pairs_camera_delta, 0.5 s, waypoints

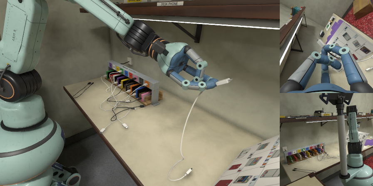R 161 -20 351, 65 59 -48, -21 75 63, 11, tips 0 29 103, 4 -2 141, -6 -3 142. Base. Camera 536, 1 -89 -46

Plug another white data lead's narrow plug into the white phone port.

grip=+4 thumb thumb_x=+0 thumb_y=+1 thumb_z=+0 index index_x=-13 index_y=-3 index_z=-8 middle middle_x=+13 middle_y=-1 middle_z=-8 | base forward=+0 left=+0 turn_left=+0.0
